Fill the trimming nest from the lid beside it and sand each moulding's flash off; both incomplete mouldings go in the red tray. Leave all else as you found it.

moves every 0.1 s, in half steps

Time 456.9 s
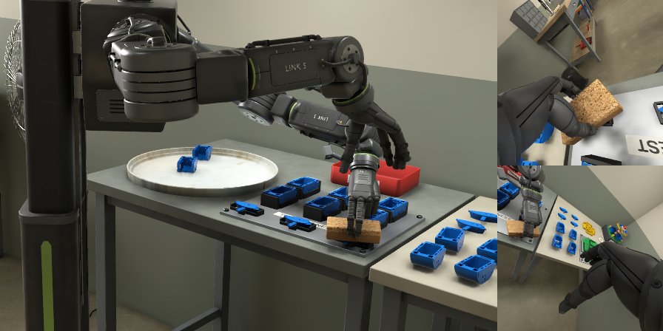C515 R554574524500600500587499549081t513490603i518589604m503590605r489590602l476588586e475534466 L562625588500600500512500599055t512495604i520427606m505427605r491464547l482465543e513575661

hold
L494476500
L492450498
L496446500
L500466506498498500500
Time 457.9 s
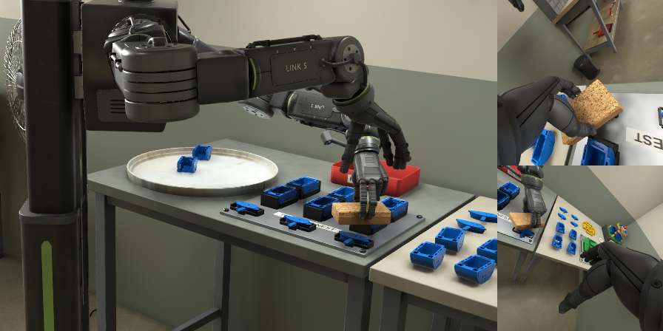C515 R555574524500600500587500549081t513490603i518589604m503590605r489590602l476588586e475534466 L567618595500600500483500599055t512495604i520427606m505427605r491464547l482465543e512573669

L531500546500432500500
L531500544500432500500
L531498540498434498500e472536510
L533498538498436498500e449592463
L531504542500438498500e433624419
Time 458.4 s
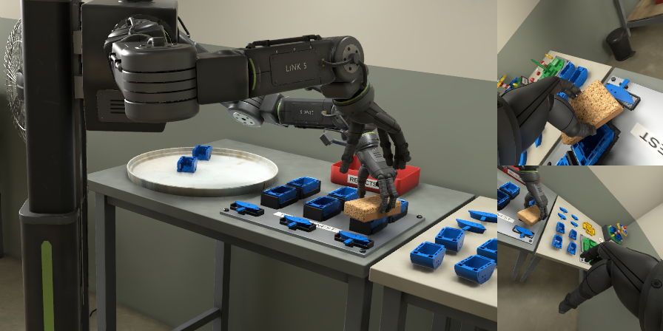C515 R555574524500600500587500549081t513490603i518589604m503590605r489590602l476588586e475534466 L575617603501600499438502578055t512495604i520427606m505427605r491464547l482465543e506579673

L527516546502444502500e437606411
L521524544502456502500e453568429
L503526536502474500500e465540463
L482522532e466528494
L457514539e456528521
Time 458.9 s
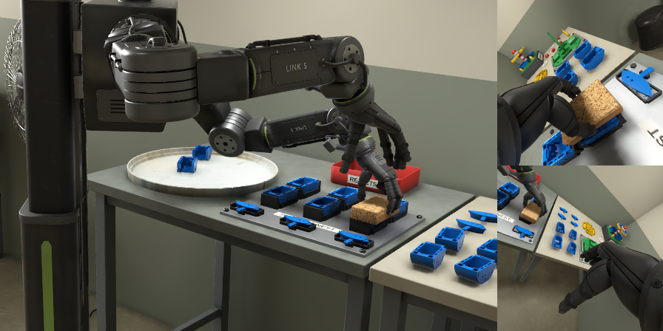C515 R555574524500600500587500549081t513490603i518589604m503590605r489590602l476588586e475534466 L576621611501600499420501560055t512495604i520427606m505427605r491464547l482465543e496595661

L441508545e449528535
L466508524
L512508490500500502500
L553508459e549474459
L567506447e561466451
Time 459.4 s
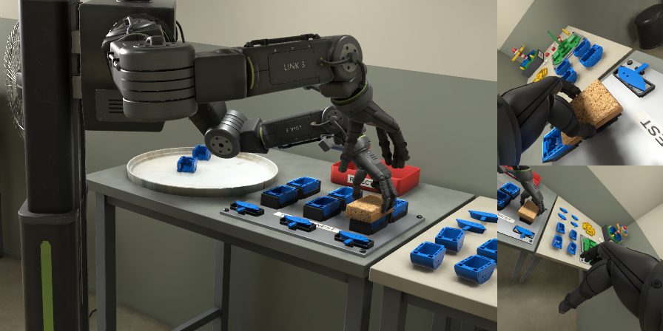C515 R554574524501600500587499549081t513490603i518589604m503590605r489590602l476588586e476534466 L576621612500600500420500560055t512495604i520427606m505427605r491464547l482465543e494597662

L534506472
L482506510
L441506543
L427506555e437534545
L460506529
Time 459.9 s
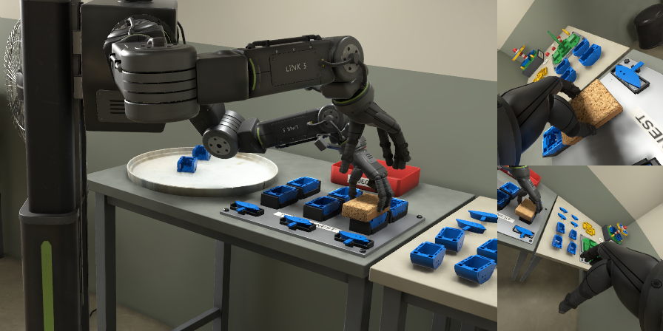C515 R554574524500600500587499549081t513490603i518589604m503590605r489590602l476588586e476534466 L573621614501600500420501560055t512495604i520427606m505427605r491464547l482465543e492597664

L512508490
L553508457e549474461
L567506447e561464455
L532506472
L482506510
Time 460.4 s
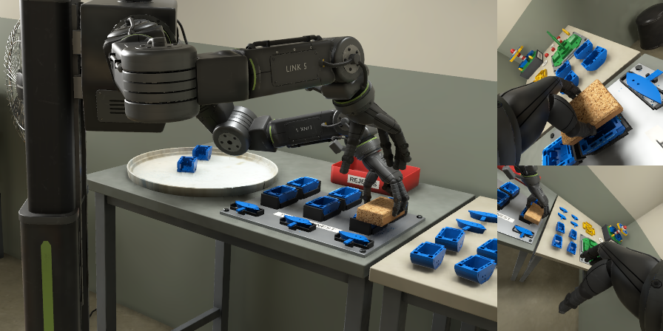C515 R555574523500600500587500549081t513490603i518589604m503590605r489590602l476588586e476534466 L580621609500600500420500560055t512495604i520427606m505427605r491464547l482465543e498594658

L441506543e449530537
L427506555e435534543
L460508529
L510508492
L532508474
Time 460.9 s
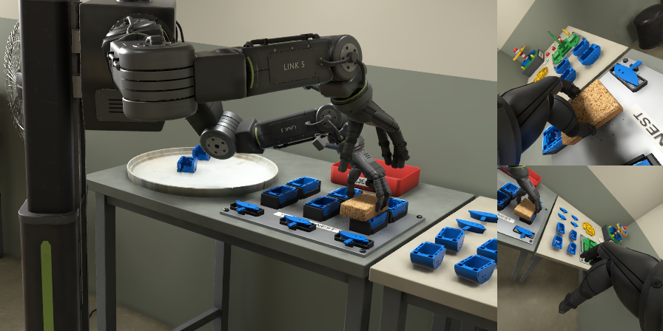C515 R554574524501600500587499549081t513490603i518589604m503590605r489590602l476588586e476534466 L572621615501600499420501560055t512495604i520427606m505427605r491464547l482465543e491598663

L526506478
L508506490
hold
hold
hold
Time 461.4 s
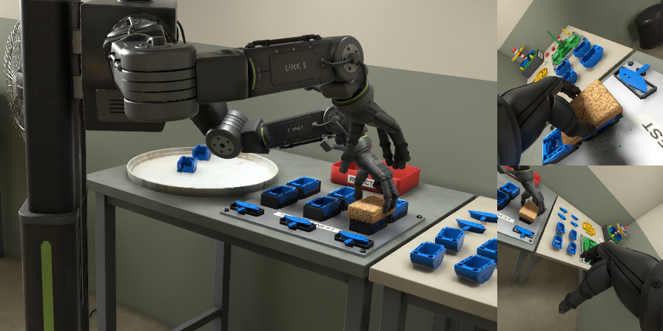C515 R554574524500600500587499549081t513490603i518589604m503590605r489590602l476588586e476534466 L575621612500600500420500560055t512495604i520427606m505427605r491464547l482465543e494596661

hold
L496496500
L500486504
L520486524e520480520
L545490545e532466528
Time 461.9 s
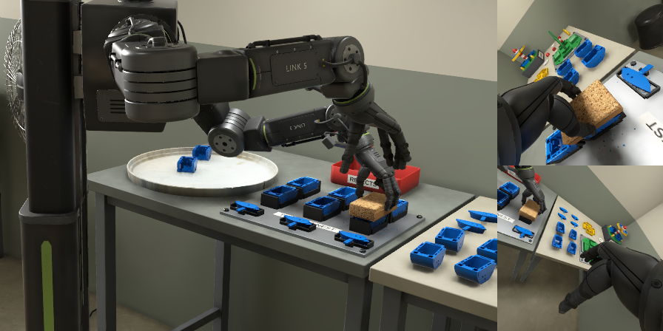C515 R555574524500600500587500549081t513490603i518589604m503590605r489590602l476588586e476534466 L577620614500600500420500560055t512495604i520427606m505427605r491464547l482465543e495595662

L567494567
L577498577
L571502573
L557508563
L523512548
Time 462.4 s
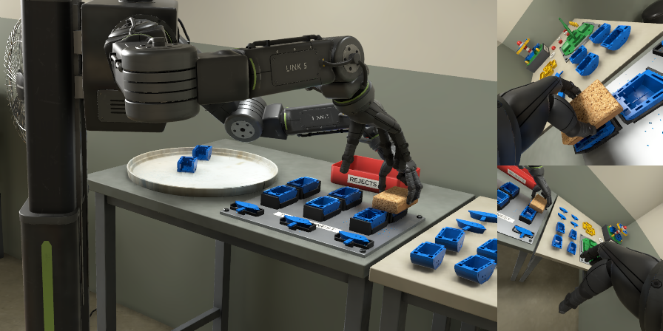C515 R555574524500600500587500549081t513490603i518589604m503590605r489590602l476588586e475534466 L593621629500600499420500560055t512495604i520427606m505427605r491464547l482465543e504586665

L489512538
L457508541
L445508543
L476508518
L522508484
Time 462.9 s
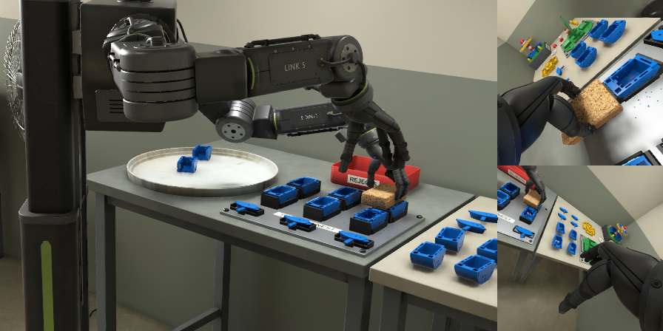C515 R554574524501600500587499549081t513490603i518589604m503590605r489590602l476588586e475534466 L587621635501600499420501560055t512495604i520427606m505427605r491464547l482465543e498589671

L557506455
L561506449
L522506478
L472506516
L437506547
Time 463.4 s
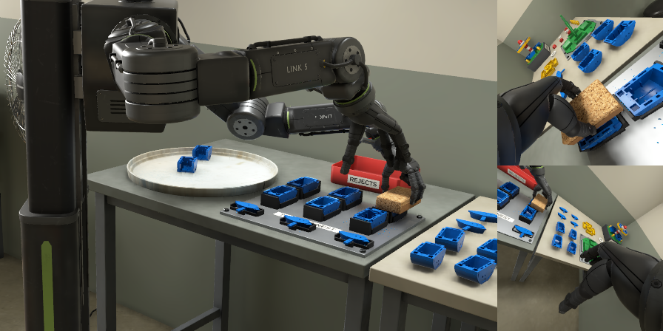C515 R555575523500600500587500549081t513490603i518589604m503590605r489590602l476588586e476534466 L593621631500600500420500560055t512495604i520427606m505427605r491464547l482465543e505585665

L429506553
L470506520
L520508482
L557508453
L561506449
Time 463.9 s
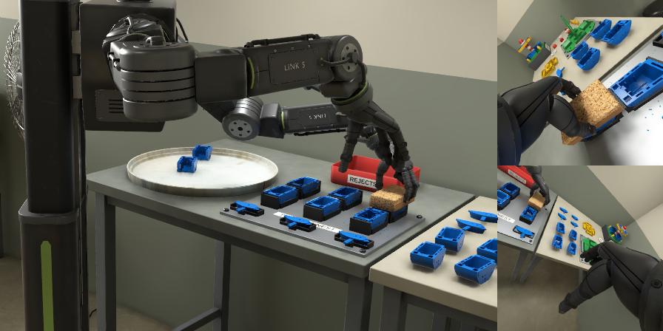C515 R554574524501600500587499549081t513490603i518589604m503590605r489590602l476588586e476534466 L593621631500600500420500560055t512495604i520427606m505427605r491464547l482465543e503586667

L522506478
L472506516
L437506547
L431506553
L470506520
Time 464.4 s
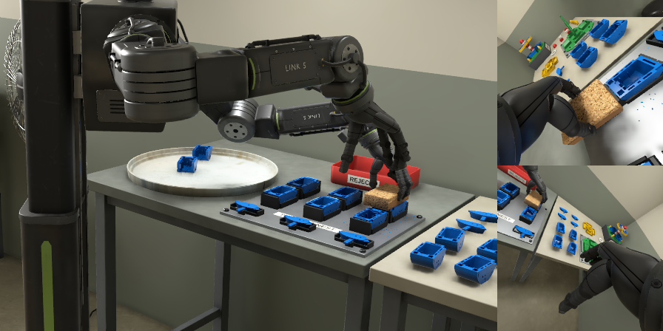C515 R554574524500600500587499549081t513490603i518589604m503590605r489590602l476588586e475534466 L587621636501600500420501560055t512495604i520427606m505427605r491464547l482465543e500588670

L516506484
L532496472
L516486484
L480486512
L447488539
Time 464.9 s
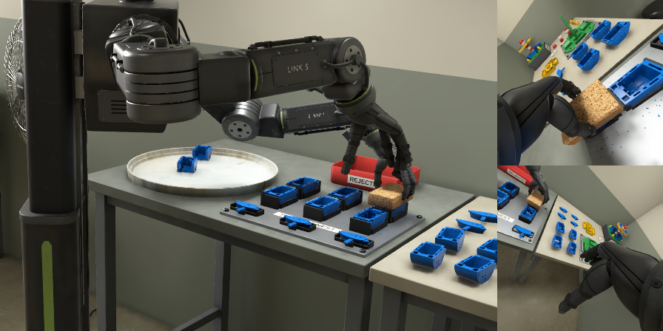C515 R555575523500600500587500549081t513490603i518589604m503590605r489590602l476588586e475534466 L589620634500600500420500560055t512495604i520427606m505427605r491464547l482465543e502587669

L419494561
L409498569
L413506565
L427512553
L443514543
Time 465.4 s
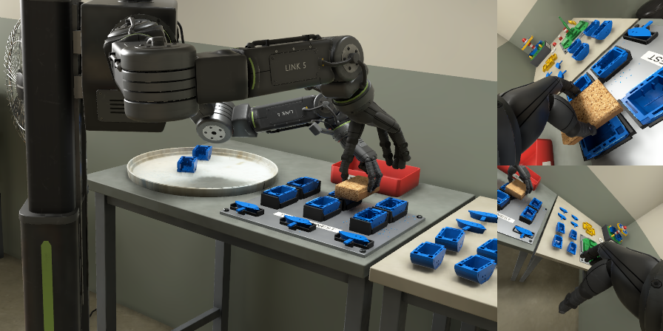C515 R555574524500600500587500549081t513490603i518589604m503590605r489590602l476588586e475534466 L571621647501600500420501560055t512495604i520427606m505427605r491464547l482465543e486593683

L451514537
L447508541
L443508541
L478506516
L524506484
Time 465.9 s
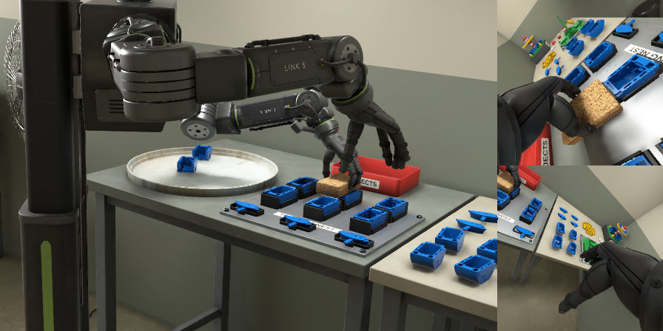C515 R554574524501600500587499549081t513490603i518589604m503590605r489590602l476588586e475534466 L563621654501600500420501560055t512495604i520427606m505427605r491464547l482465543e475593690

L559506457
L565506449
L524506480
L474506516
L437506547
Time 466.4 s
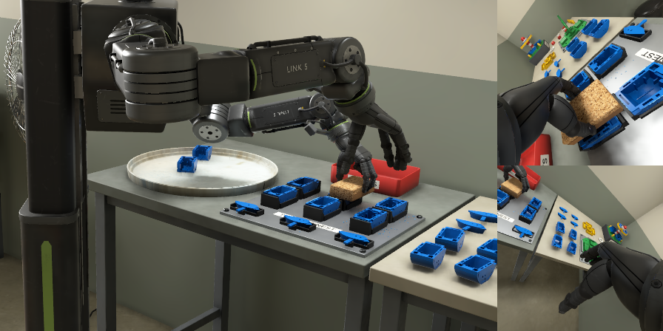C515 R555575523500600500587500549081t513490603i518589604m503590605r489590602l476588586e476534466 L569621649500600500420500560055t512495604i520427606m505427605r491464547l482465543e483593685

L431506551
L472506520
L524506484
L561506455
L565506449
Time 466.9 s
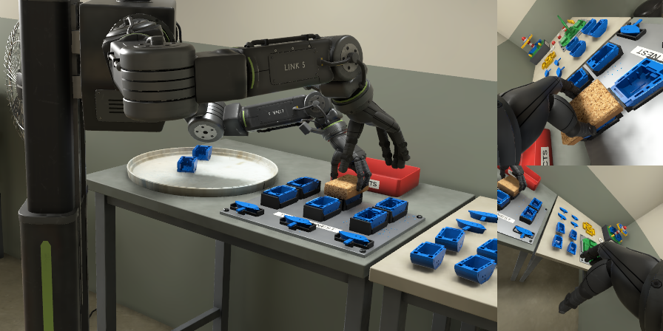C515 R554574524500600500587499549081t513490603i518589604m503590605r489590602l476588586e476534466 L569621650500600500420500560055t512495604i520427606m505427605r491464547l482465543e480593686

L524506480
L472506516
L437506547
L433506551t503455486i499523497
L472506520
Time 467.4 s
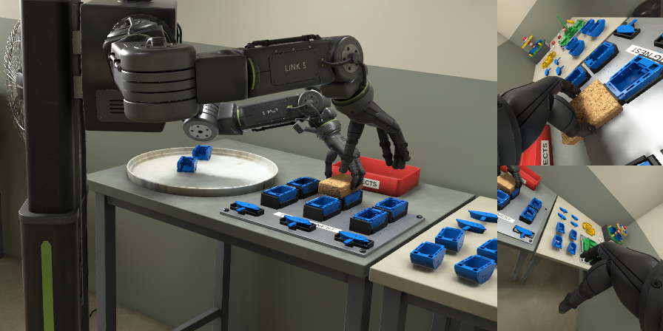C515 R554574524501600500587499549081t513490603i518589604m503590605r489590602l476588586e475534466 L563621654501600500420501560055t512495604i520427606m505427605r491464547l482465543e477593689

L520506486
L534506474
L524506482
hold
hold
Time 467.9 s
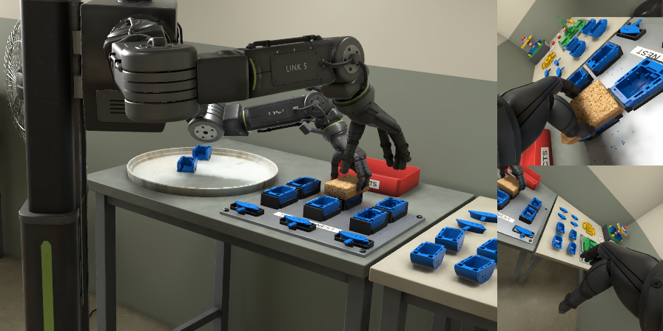C515 R555574524500600500587500549081t513490603i518589604m503590605r489590602l476588586e476534466 L567621651500600500420500560055t511495604i521427606m505427605r491464547l482465543e480593686

hold
L498506500t506454487
hold
L498502500
L498492500
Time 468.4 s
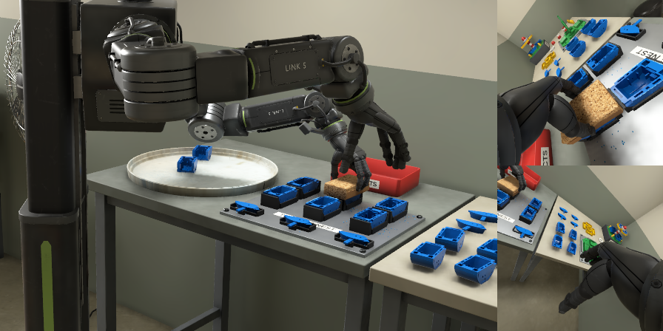C515 R554574524500600500587499549081t513490603i518589604m503590605r489590602l476588586e476534466 L567621651500600500420500560055t511495604i521427606m505427605r491464547l482465543e480593686

L492486488
L477486460
L461492433
L449496411t506454486i497523497
L447500405
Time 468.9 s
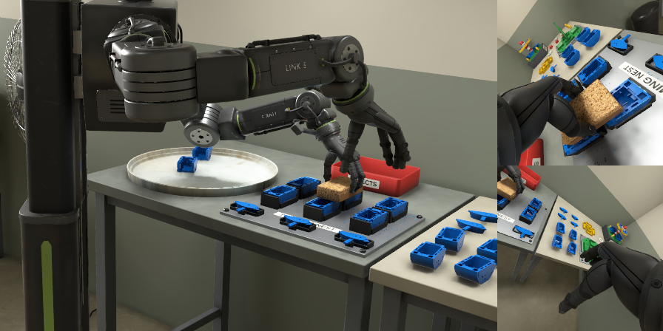C515 R554574524500600500587500549081t513490603i518589604m503590605r489590602l476588586e475534466 L560619639500600500420500560055t513495604i520427606m505427605r491464547l482465543e478596684

L453506413e481538446
L457512439e475538448
L462514479
L456512513
L445508541
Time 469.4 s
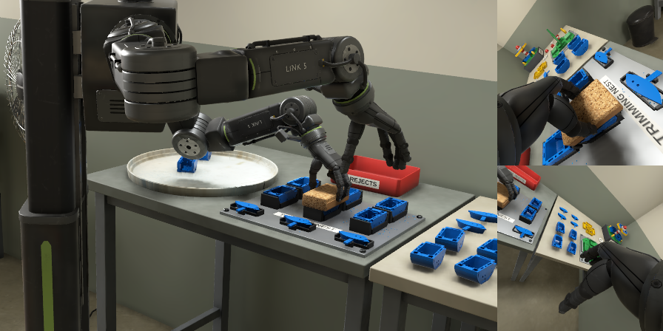C515 R555574523500600500587500549081t513490603i518589604m503590605r489590602l476588586e475534466 L552621630501600500420501560055t514495604i519427605m504427605r491464547l482465543e472602677

L455508537
L496508506t502454486i499523497m500522495
L540506471
L565506451
L551506461
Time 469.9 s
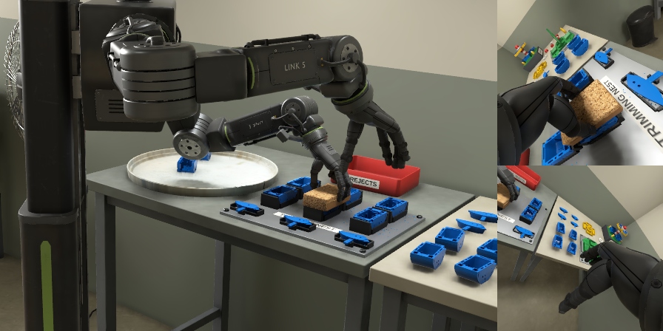C515 R554574524500600500587500549081t513490603i518589604m503590605r489590602l476588586e476534466 L554621628500600500420500560055t512495604i519427606m504427605r491464547l482465543e473602676

L504506498
L458506533
L431506555
L445506543
L492506506
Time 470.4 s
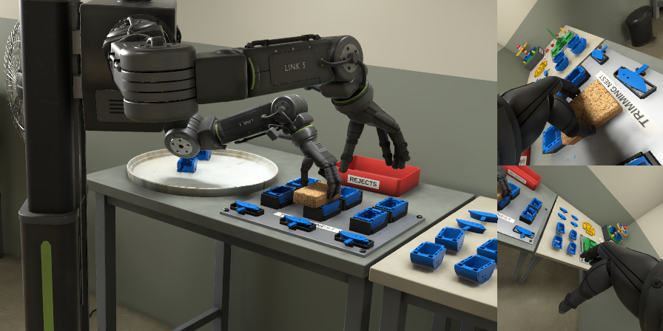C515 R554574524501600500587499549081t513490603i518589604m503590605r489590602l476588586e476534466 L547621634501600499420501560055t512495604i519427605m504426605r491464547l482465543e467602680

L540506471
L567506451
L553506461
L504506498e504498504
L458506533e457498537
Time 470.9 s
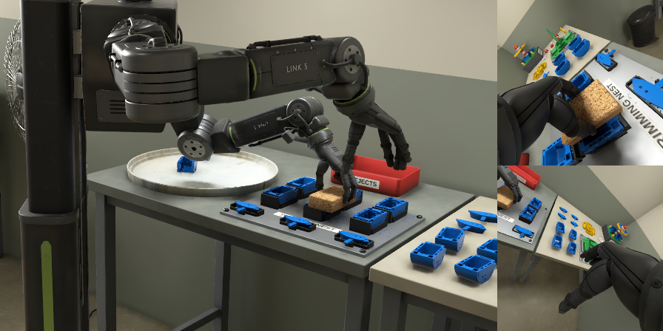C515 R555575523500600500587500549081t513490603i518589604m503590605r489590602l476588586e476534466 L555621628500600500420500560055t512495604i519426605m505426605r491464547l482465543e476602674

L431506555
L445506543
L492506508
L528502480
L532492478
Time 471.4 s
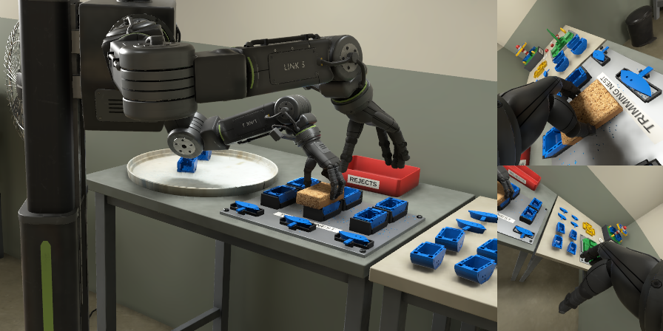C515 R554574524500600500587499549081t513490603i518589604m503590605r489590602l476588586e476534466 L550621631500600500420500560055t512495604i519427606m505427605r491464547l482465543e469602679

L506486498
L466486526
L435490549
L413496565
L411502567
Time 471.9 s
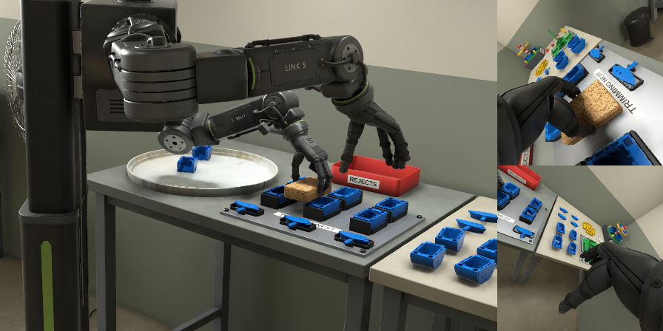C515 R554574524500600500587499549081t513490603i518589604m503590605r489590602l476588586e475534466 L540619639501600499420501560055t512495604i519427606m505426605r491464547l482465543e462601684

L421508561
L435512551
L449514541
L451512539
L443508543
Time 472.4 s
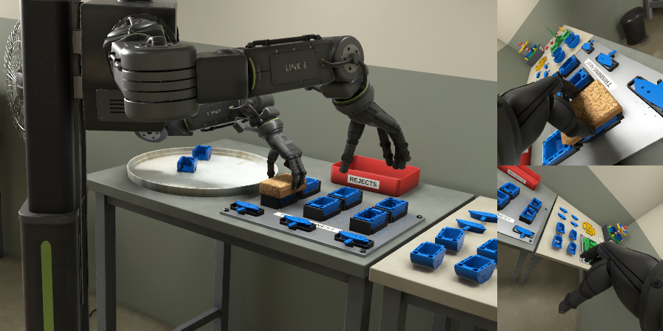C515 R555574524500600500587500549081t513490603i518589604m503590605r489590602l476588586e476534466 L527621649501600499420501560055t512495604i519427605m505426605r491464547l482465543e445596693

L455506535
L496506504
L540506471
L567506449
L553506459
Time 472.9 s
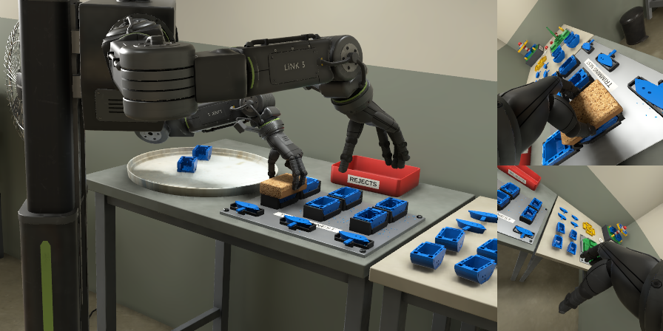C515 R554574524500600500587499549081t513490603i518589604m503590605r489590602l476588586e476534466 L530621647500600500420500560055t512495604i519427606m505427605r491464547l482465543e446597692

L506506496
L458506531e448476529
L431506553
L445506541
L494506506
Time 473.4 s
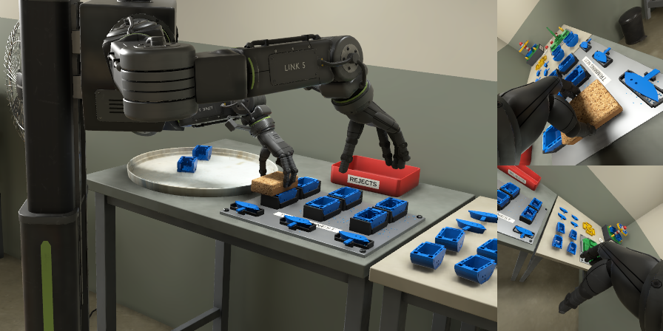C515 R554574524501600500587499549081t513490603i518589604m503590605r489590602l476588586e476534466 L523621652501600500420501560055t512495604i519427605m505426605r491464547l482465543e439593696

L542506469
L569506449
L553506459
L504506496
L456506531
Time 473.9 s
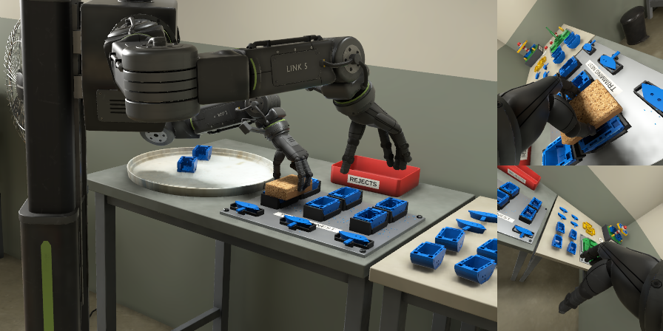C515 R555574524500600500587500549081t513490603i518589604m503590605r489590602l476588586e476534466 L532621645500600500420500560055t511494604i519426605m505426605r491464547l482465543e449598691

L431506553e417460541
L447506543
L494506506
L530506480
L532506476
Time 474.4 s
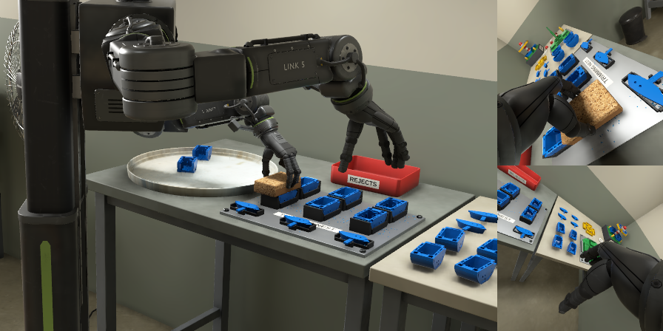C515 R554574524501600500587499549081t513490603i518589604m503590605r489590602l476588586e476534466 L526621650500600500420501560055t511495604i519427606m505427605r491464547l482465543e442594695

hold
L504506496
hold
hold
hold
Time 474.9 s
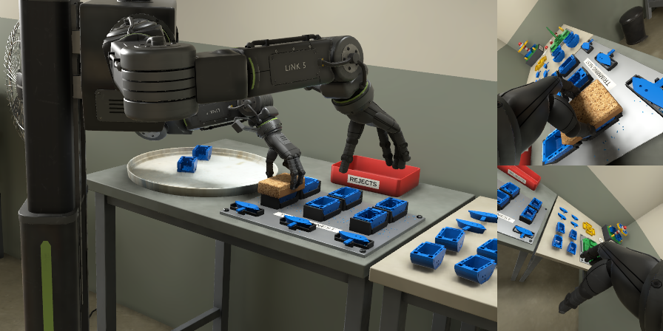C515 R554574524500600500587499549081t513490603i518589604m503590605r489590602l476588586e476534466 L527621649500600500420500560055t511495604i519427605m505426605r491464547l482465543e445596694

L500496502
L502486506
L522486524
L545490545
L567496565
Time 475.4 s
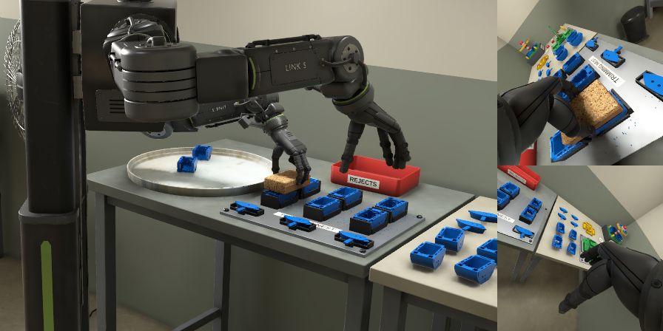C515 R555574524500600500587500549081t513490603i518589604m503590605r489590602l476588586e476534466 L532620653500600500420500560055t511495604i519427606m505426605r491464547l482465543e447595695

L577498575
L573504573
L559508563
L525512548
L489512536
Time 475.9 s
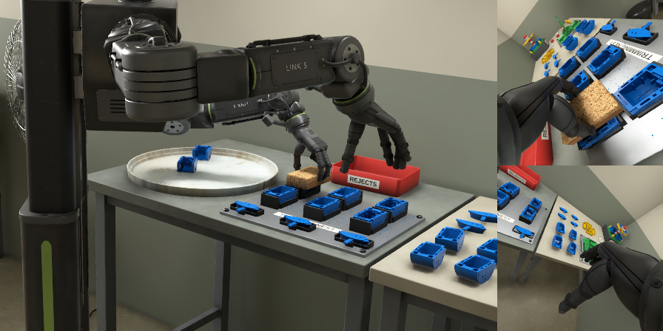C515 R555574524500600500587500549081t513490603i518589604m503590605r489590602l476588586e476534466 L545621667500600499420501560055t511495604i519427606m505426605r491464547l482465543e457592697

L457508539e450480525
L445508541
L476506516
L522506484
L557506455
